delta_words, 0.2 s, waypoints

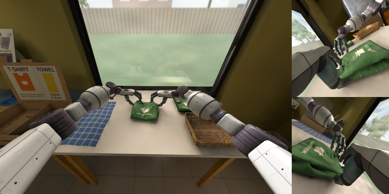R 90 538 686, -43 89 17, -82 -46 34, 55, tips 21 21 153, 29 96 155, 6 96 155. L -89 542 703, 45 89 6, -88 46 -13, 56, tips 22 -19 153, 30 -96 155, 6 -96 155. Base. Head 0 35. Camera 581, 0 57 82, 100 0 0

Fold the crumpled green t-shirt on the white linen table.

R left 2 down 2 tipnear 1 tipright 2 close 12t500506500i500492500m500492500 L right 1 down 2 tipleft 2 close 14t500494500i500511500m500508500 B500500500 E497500
